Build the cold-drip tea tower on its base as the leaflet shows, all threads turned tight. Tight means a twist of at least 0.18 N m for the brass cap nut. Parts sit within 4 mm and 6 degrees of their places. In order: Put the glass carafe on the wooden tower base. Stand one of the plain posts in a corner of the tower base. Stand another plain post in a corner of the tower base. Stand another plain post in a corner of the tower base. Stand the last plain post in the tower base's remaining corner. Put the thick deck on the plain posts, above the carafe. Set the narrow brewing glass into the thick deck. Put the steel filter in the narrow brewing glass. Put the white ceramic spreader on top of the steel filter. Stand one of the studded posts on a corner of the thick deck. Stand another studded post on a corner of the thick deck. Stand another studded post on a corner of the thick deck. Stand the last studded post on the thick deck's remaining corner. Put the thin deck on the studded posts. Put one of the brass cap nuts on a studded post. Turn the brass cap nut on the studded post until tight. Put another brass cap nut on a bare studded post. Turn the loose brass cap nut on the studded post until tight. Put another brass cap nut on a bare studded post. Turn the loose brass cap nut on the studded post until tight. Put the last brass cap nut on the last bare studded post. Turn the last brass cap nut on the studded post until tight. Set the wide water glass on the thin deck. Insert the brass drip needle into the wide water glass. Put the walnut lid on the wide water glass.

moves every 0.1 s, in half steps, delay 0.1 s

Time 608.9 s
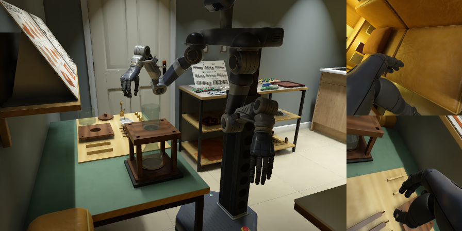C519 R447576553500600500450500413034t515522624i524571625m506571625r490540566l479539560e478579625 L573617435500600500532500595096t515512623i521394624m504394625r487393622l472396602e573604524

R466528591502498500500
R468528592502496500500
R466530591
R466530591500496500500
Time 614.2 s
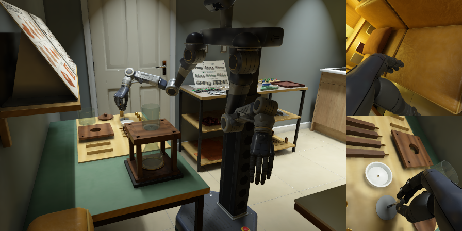C519 R420616625500600500458500409006t516536624i524557625m506556625r490540563l479539557e501586645 L573617435500600500532500595096t515512623i521394624m504394625r487393622l472396602e573603524

Rr500500497l500500498
Rt500508498r500500497l500500498
Rl500500498
R502488500r500501497l500501498
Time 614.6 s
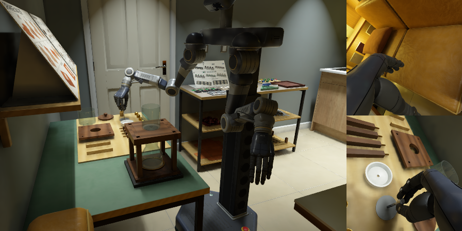C519 R420616625500600500458500409006t516536624i524557625m506556625r490540559l479540554e501586645 L573617435500600500532500595096t515512623i521394624m504394625r487393622l472396602e573603524

R502468500t500509497l500501498
R505450490m500495498
R513438471500498500500r499501499l500501499
R523436450500496500500l500501499
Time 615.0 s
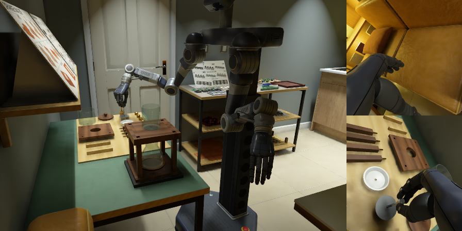C519 R421609623500600500458500409005t516536624i524557625m507556625r490541557l478541552e500585646 L573616435500600500532500595096t515512623i521394624m504394625r487393622l472396602e573603524

R530444428500496500500t500509497i499495498r500501499e494502495
R536450415500496500500e495504492
R538452411500494500500t500510497r500501499
R536452413500494500500
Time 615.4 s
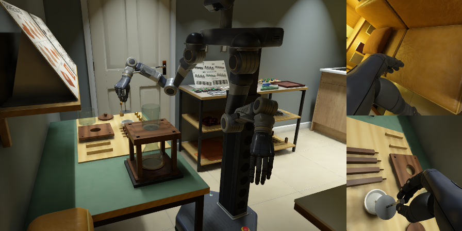C519 R427596607499600500462500408005t515536624i524557625m507556625r490542556l478542551e498585645 L573617435500600500532500595096t515512623i521394624m504394625r487393622l472396602e573604524

R536452413498494500500m499494498
R536452413498494500500
R536452413500494500500
R536450413500496500500e459480482
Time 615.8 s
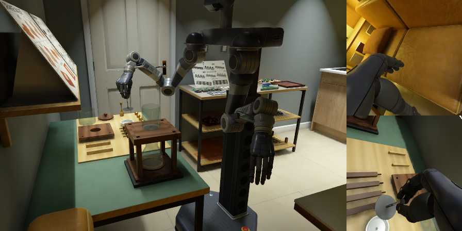C519 R435586587499600500466500406005t515536624i524557625m506555626r490543556l478542551e493584641 L573617435500600500532500595096t515512623i521394624m504394625r487393622l472396602e573603524

R538452413498496498500e456476480
R538452413498494500500e452474474
R536452413500494500500
R536452413500494500500
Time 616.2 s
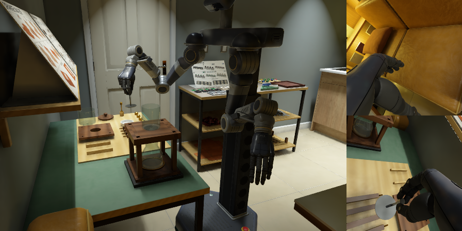C519 R443574565500600500470500405005t515536624i524557625m506555626r490543556l478542551e480577634 L573617435500600500532500595096t515512623i521394624m504394625r487393622l472396602e573604524

R536450413498494500500
R536450415498496500500
R536452415498496500500
R538452413498494500500e455450440
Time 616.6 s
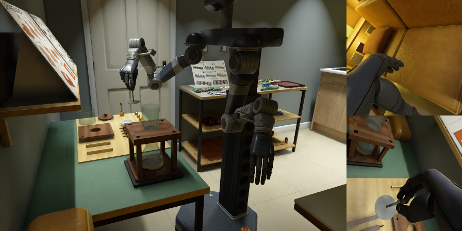C519 R450565548500600500473500404005t515536624i524557625m506555626r490543556l478542551e472571625 L573617435500600500532500595096t515512623i521394624m504394625r487393622l472396602e573604524

R538452413500494500500
R536452415500494500500
R536452415498494500500
R536452413498496502500
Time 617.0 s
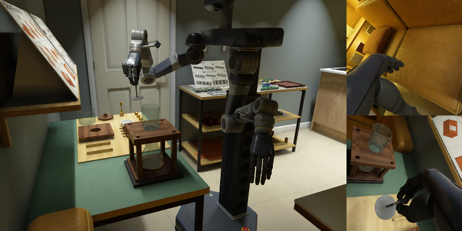C519 R457554529500600500478500403005t515536624i524557625m506555626r490543556l478542551e463559611 L573617435500600500532500595096t515512623i521394624m504394625r487393622l472396602e573604524

R536454413498496502500
R538458413500494500500e495446423
R538464411500494500500e503448424
R538468409498494500500e511456423
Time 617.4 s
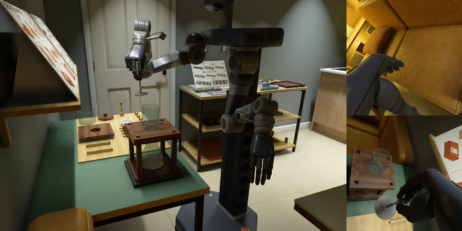C519 R465545509500600500482500402005t515536624i524557625m506555626r490543556l478542551e460547593 L573617434500600500532500595096t515512623i521394624m504394625r487393622l472396602e573604524

R538474407498494500500e517458425
R538480407498494502500e525466424
R538486407498494502500e531466424
R538494409
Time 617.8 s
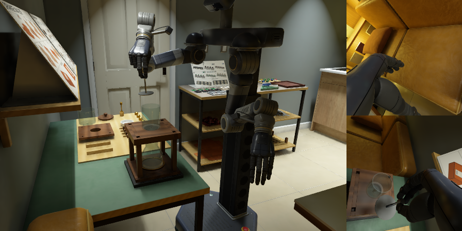C519 R473540488500600500487500401005t515536624i524557625m506555626r490543556l478542551e463538575 L573617434500600500532500595096t515512623i521394624m504394625r487393622l472396602e573604524

R535500417498496500500
R528510438498496500500
R515524467498498502500
R503524488
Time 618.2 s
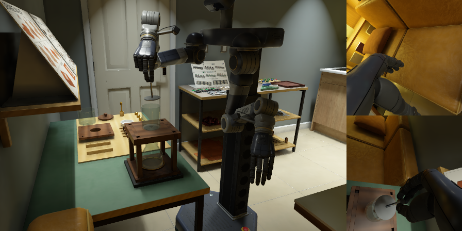C519 R480542470500600500489500401005t515536624i524557625m506555626r490543556l478542551e472533561 L573617434500600500532500595096t515512623i521394624m504394625r487393622l472396602e573604524

R500512500
hold
hold
hold
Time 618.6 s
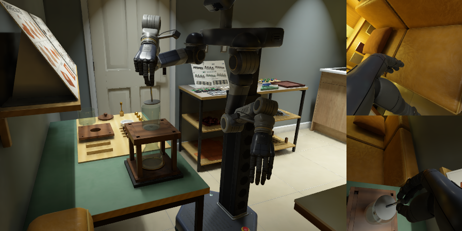C519 R480544470500600499489499401005t515536624i524557625m506555626r490543556l478542551e472535561 L573617435500600500532500595096t515512623i521394624m504394625r487393622l472396602e573604524

hold
hold
R499498508
hold
hold
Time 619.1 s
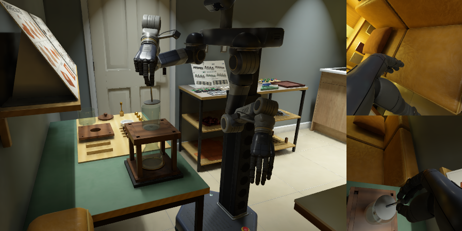C519 R480544470499600499489499401005t515536624i524557625m506555626r490543556l478542551e472535561 L573617434500600500532500595096t515512623i521394624m504394625r487393622l472396602e573604524

hold
R504508504499500506500
R503516506497500510500
R501518508497500508500
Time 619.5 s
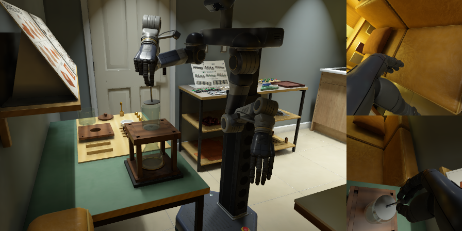C519 R480545470498600499489499401005t515536624i524557625m506555626r490543556l478542551e471535561 L573617434500600500532500595096t515512623i521394624m504394625r487393622l472396602e573604524

R501518506
R502524504m500494497
R502532502
R502538502
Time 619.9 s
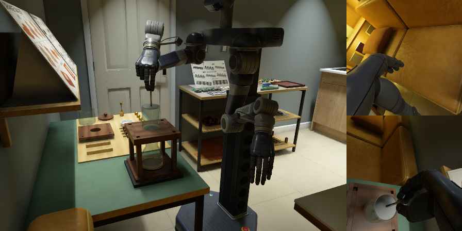C519 R480550471494600498489498401005t515536624i524557625m506555626r490543556l478542551e471539563 L573617434500600500532500595096t515512623i521394624m504394625r487393622l472396602e573604524

R502542504e497522510
R500542504e497522512
R500542504e499524510
R502540502
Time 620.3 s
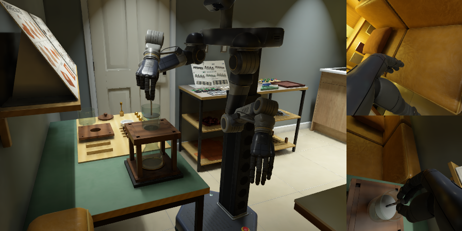C519 R480559471494600498489498401005t515536624i524557625m506555625r490543556l478542551e470544565 L573617434500600500532500595096t515512623i521394624m504394625r487393622l472396602e573603524

R502536502
R502530502
R502522504
R502510504
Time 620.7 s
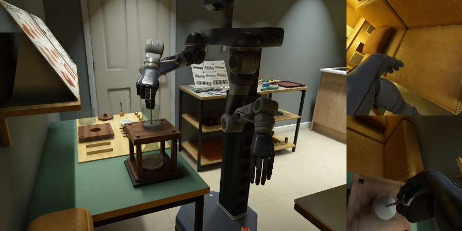C519 R480567471494600498489498401005t515536624i524557625m506555625r490543556l478542551e471550567 L573617434500600500532500595096t515512623i521394624m504394625r487393622l472396602e573603524

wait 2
Rt500505498i500498499m500497498
Rt499500500i500499500m500499500
Rt500499500i500502500m500501500
Rt500497500i500503500m500503500
Rt500497500i500503500m500503500
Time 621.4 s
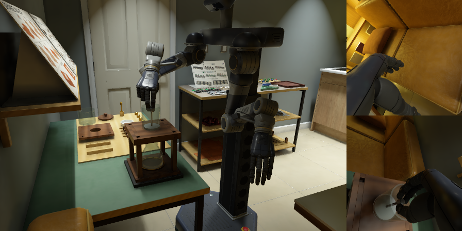C519 R480569471494600498489498401008t515534624i524558625m506556626r490543556l478542551e471551567 L573617434500600500532500595096t515512623i521394624m504394625r487393622l472396602e573603524

Ri500502500m500503500
Rt500499500
hold
R500492502t500501500i500499500
R500478502
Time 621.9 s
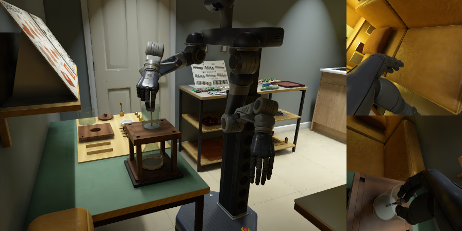C519 R480569471494600498489498401013t515532624i524561625m506559625r490543556l478542551e471551567 L573617434500600500532500595096t515512623i521394624m504394625r487393622l472396602e573603524

R502466502m500502500r500500501l500500501
R502458502i500501500m500502500r500500503l501498503
R502458504t500499500m500502500r500499503l501497504
R502464504r500498506l500499504
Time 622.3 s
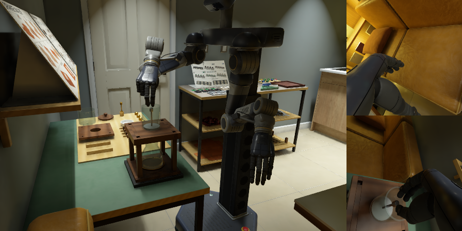C519 R480562471494600498489498401013t515533624i524560625m506561625r490542557l478541552e470547566 L573617434500600500532500595096t515512623i521394624m504394625r487393622l472396602e573603524

R502478504i500501500r500499504l500499503
Rr500500504
Rr500500502l500500502
Rr500500502l501500502
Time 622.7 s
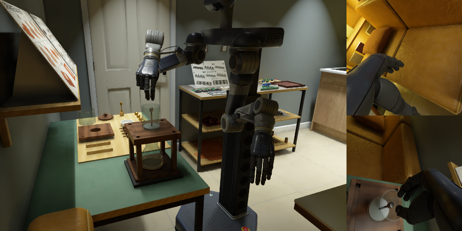C519 R480557471494600498489498401015t515532624i524561625m506562625r490541564l478539557e470544565 L573617434500600500532500595096t515512623i521394624m504394625r487393622l472396602e573603524

Rr500500502
R497498514t500491500i500509500m500509500l501500502
R489496531500502500500t500483500i500518500m500517500r500499501e484500525
R479496556500504500500t500476500i500524500m500523500l500500501
R471496580500506498500t500474500i500525500m500525500
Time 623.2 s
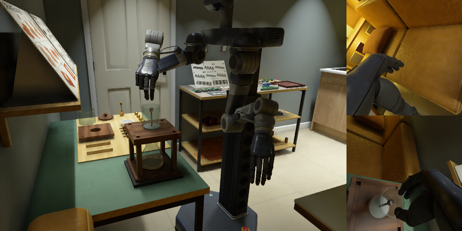C519 R479557474494600498489498401032t515524624i524570625m506571626r490541566l479539559e469544567 L573617434500600500532500595096t515512623i521394624m504394625r487393622l472396602e573603524

R464498593500508498500t500478501i499522501m500525500
R463502599500508498500t500483499
R463508601500508498500i500507499m500508499e481530583
R463516601502508498500
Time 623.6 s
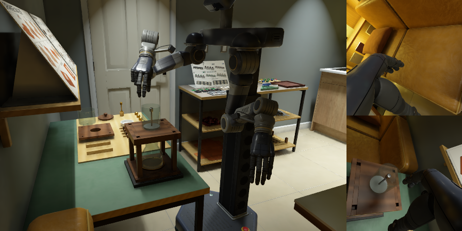C519 R471557493495600498483497401092t515494625i523601626m506601626r490540566l479539560e463551582 L573617434500600500532500595096t515512623i521394624m504394625r487393622l472396602e573604524

R463524599502508498500
R463530597502508498500
R463538595502508498500
R466544591500508498500e524548587
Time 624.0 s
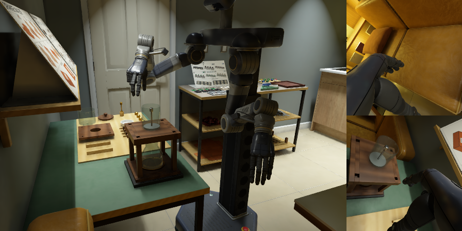C519 R463562514496600499477498403096t515491624i524600626m507603625r490540566l479539560e463560601 L573617435500600500532500595096t515512623i521394624m504394625r487393622l472396602e573604524

R466550589500508500500
R466552589502506500500
R468552588502506498500
R468550588502508498500
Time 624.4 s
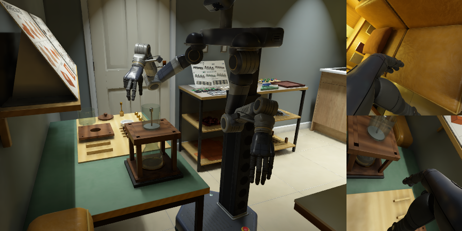C519 R454575537497600499471498404096t515491624i524600626m507603625r490540566l479539560e474574623 L573617435500600500532500595096t515512623i521394624m504394625r487393622l472396602e573603524

R466550587502508500500e557540559
R466552587500506500500e561536554
R468552588500506498500
R468550588502508498500
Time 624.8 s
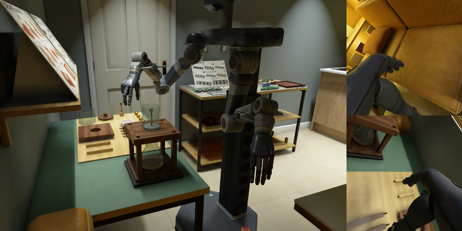C519 R447585554497600499466498406096t515491624i524600626m507603625r490540566l479539560e484581633 L573617435500600500532500595096t515512623i521394624m504394625r487393622l472396602e573603524

R466550585502508498500
R466552585500508500500
R468552588500508500500
R468550588502508498500e540510520
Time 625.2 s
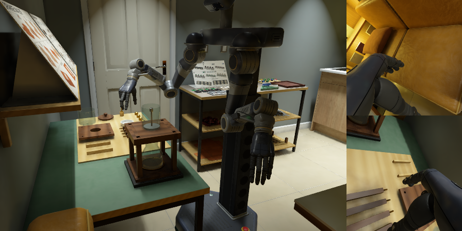C519 R440597573499600499461499408096t515491624i524600626m507603625r490540566l479539560e498588639 L573617435500600500532500595096t515512623i521394624m504394625r487393622l472396602e573603524

R466550587502506498500e530504519
R466550587500506500500e527504514
R471552578500508500500
R476558564502506500500
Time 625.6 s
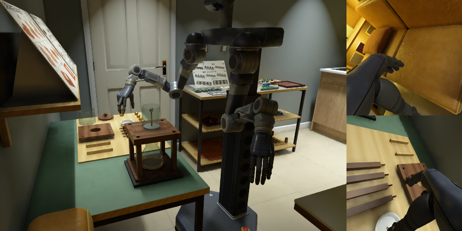C519 R432608592500600499456499410096t515491624i524600626m507603625r490540566l479539560e506590642 L573617435500600500532500595096t515512623i521394624m504394625r487393622l472396602e573603524

R484556543502504500500
R494546522
R499530508
hold
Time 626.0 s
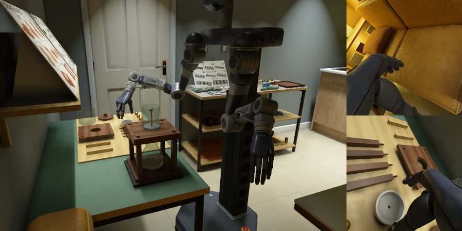C519 R428620603500600500453500412096t515491624i524600626m507603625r490540566l479539560e509592641 L573617435500600500532500595096t515512623i521394624m504394625r487393622l472396602e573603524

hold
hold
R502498500
hold
R502498496
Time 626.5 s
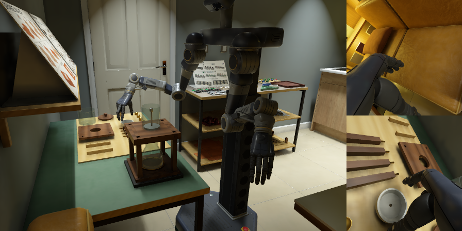C519 R428622603500600500453500412096t515491624i524600626m507603625r490540566l479539560e510592641 L573617435500600500532500595096t515512623i521394624m504394625r487393622l472396602e573603524

hold
hold
hold
R504510500
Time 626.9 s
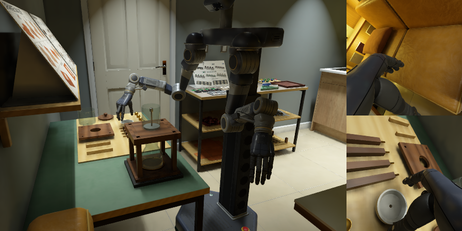C519 R428622602500600500453500412096t515491624i524600626m507603625r490540566l479539560e510592641 L573617435500600500532500595096t515512623i521394624m504394625r487393622l472396602e573603524

R504524500
R504528500
R504526500
R502522502
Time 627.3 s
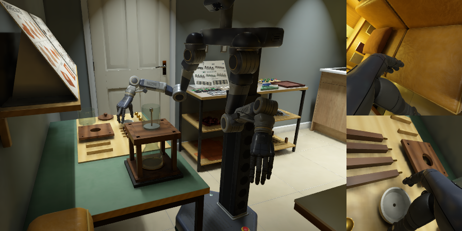C519 R429627602500600500453500412096t515491624i524600626m507603625r490540566l479539560e511594639 L573617435500600500532500595096t515512623i521394624m504394625r487393622l472396602e573603524

R502518500
R502512500
hold
R502498500
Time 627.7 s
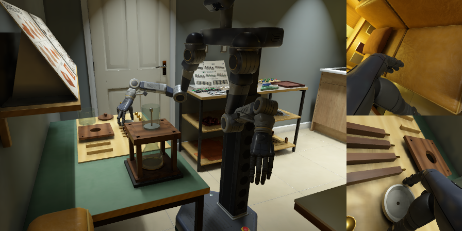C519 R429631603500600500453500412096t515491624i524600626m507603625r490540566l479539560e512595638 L573617435500600500532500595096t515512623i521394624m504394625r487393622l472396602e573603524

hold
Rt500507501i500501499m500495500
Ri500500499
Rt500506500m500494500
Rt500504499m500495500
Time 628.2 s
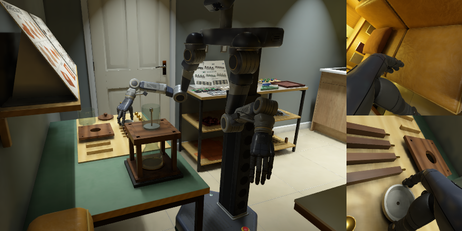C519 R429630603500600500453500412085t515497625i523596627m506599625r490540566l479539560e512595638 L573617435500600500532500595096t515512623i521394624m504394625r487393622l472396602e573603524

Rt500504500m500495500
Rt500506500m500495500
Rt500507500i500508497m500495500
Rt500501500m500495500
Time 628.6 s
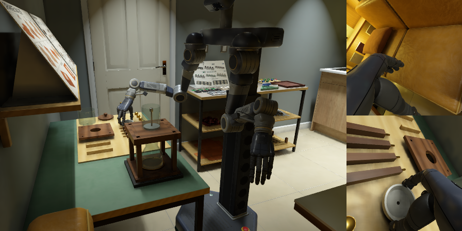C519 R429630603500600500453500412077t515502624i523596627m506593625r490540566l479539560e512595638 L573617435500600500532500595096t515512623i521394624m504394625r487393622l472396602e573603524

Rt500503500i500506498m500498500
Rt500509501i500501500m500495500r500501498l500500498
Rt500516501i500498501m500493500r500500497
Rm500492500r500500497l501500497
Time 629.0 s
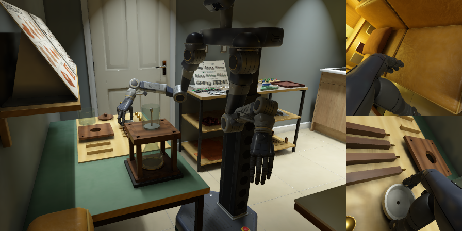C519 R429630603500600500453500412077t516503624i523598627m506593625r490540565l479539559e512595638 L573617435500600500532500595096t515512623i521394624m504394625r487393622l472396602e573603524

Ri500498501m500490500r500500497
Rm500489499r500500497l501501497
Ri500498500r500500497
Rr500500497l500500498
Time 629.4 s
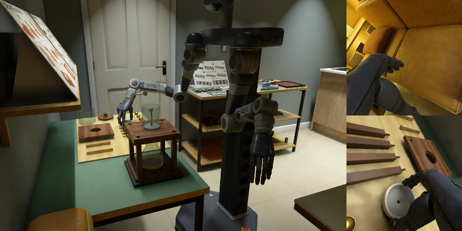C519 R429630603500600500453500412074t516505625i523596627m506593625r490540561l479540555e512595638 L573617435500600500532500595096t515512623i521394624m504394625r487393622l472396602e573603524

Rt499513499r500501497l500500498
R502496500
R502480500i500501500l500501498
R502458498r499501498e491490515
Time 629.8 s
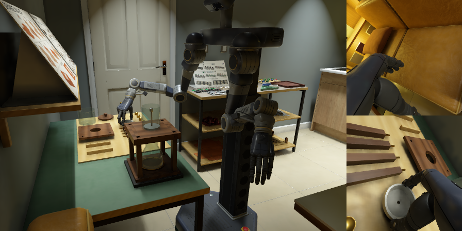C519 R429630602500600500453500412074t515504624i523595627m506593625r491541558l479540553e512595638 L573617435500600500532500595096t515512623i521394624m504394625r487393622l472396602e573603524

R510442483e487488515
R517434465
R525434440500498500500t500513500i500499500r500502499l500501499
R531438422
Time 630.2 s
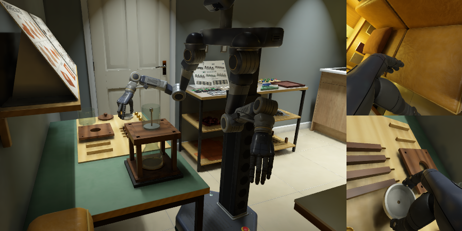C519 R431617597500600500453500412075t515505624i523597627m506593625r490542556l478541552e510593641 L573616435500600500532500595096t515512623i521394624m504394625r487393622l472396602e573603524

R534442415500498500500
R534444415
R535444417498496500500e458486494
R535442417e450480494
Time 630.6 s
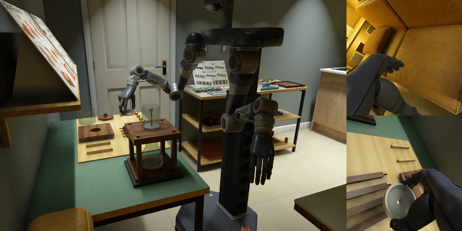C519 R438604578500600500455500411074t515505624i523596627m506593625r490543556l478542551e505592638 L573617435500600500532500595096t515512623i521394624m504394625r487393622l472396602e573603524

R534442417500498500500
R534442417500498500500
R535444417
R536444415498498500500
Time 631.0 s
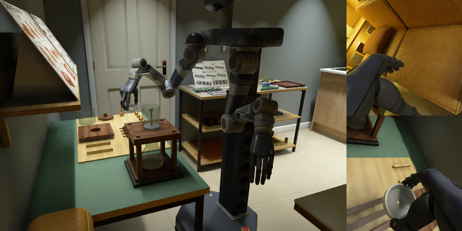C519 R445592560500600500456500410074t515505624i523596627m506593625r490543556l478542551e492587635 L573617435500600500532500595096t515512623i521394624m504394625r487393622l472396602e573604524

R534442417498496500500
R534442417e432452450
R535444417500498500500e435448442
R535444417500498500500e442448433
